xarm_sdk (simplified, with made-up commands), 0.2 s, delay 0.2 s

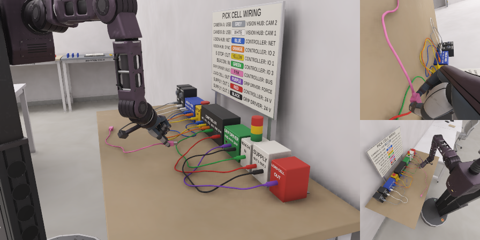R 210 -509 64, 42 -42 -81, 71 70 0, 5, tips 13 28 104, 13 52 106, 6 38 52, -8 36 47, -18 35 43. Base. Camera -449 -1103 417, 74 60 -30, 63 -78 -2
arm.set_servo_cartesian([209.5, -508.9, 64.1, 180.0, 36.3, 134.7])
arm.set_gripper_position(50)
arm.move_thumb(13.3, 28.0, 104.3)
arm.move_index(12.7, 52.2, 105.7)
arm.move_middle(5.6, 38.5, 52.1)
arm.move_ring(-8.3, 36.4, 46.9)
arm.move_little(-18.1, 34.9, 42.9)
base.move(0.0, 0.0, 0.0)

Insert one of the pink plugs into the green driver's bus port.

arm.set_servo_cartesian([210.3, -509.9, 64.0, 180.0, 36.2, 134.7])
arm.set_gripper_position(0)
arm.move_thumb(14.0, 42.0, 99.3)
arm.move_index(14.8, 37.7, 100.5)
arm.move_middle(5.6, 38.5, 52.0)
arm.move_ring(-8.4, 36.2, 46.6)
arm.move_little(-17.7, 34.5, 43.2)
base.move(-5.2, -82.6, 7.7)
